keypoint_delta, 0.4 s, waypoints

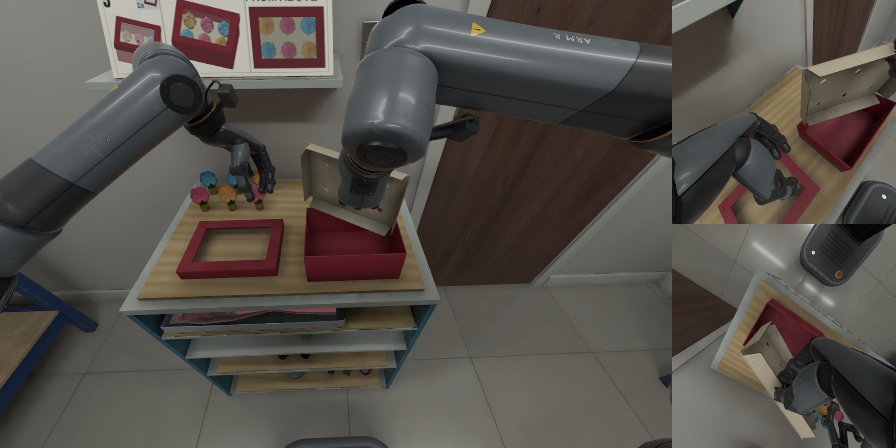R 50 243 378, 1 26 97, -12 96 -26, 0, tips 16 39 123, 24 51 125, 6 51 124, -14 43 56. L -154 309 405, 16 90 -40, -31 -34 -89, 36, tips 17 -21 123, 26 -73 125, 6 -73 124, -13 -40 66. Base. Head -2 45. Camera 523, 0 71 71, 100 0 0

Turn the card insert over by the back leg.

R515555501471501499475501499t506536480i498478489m500483490r500500500 L500500500501502504498499496t500500500i500500499m500500500r500500500
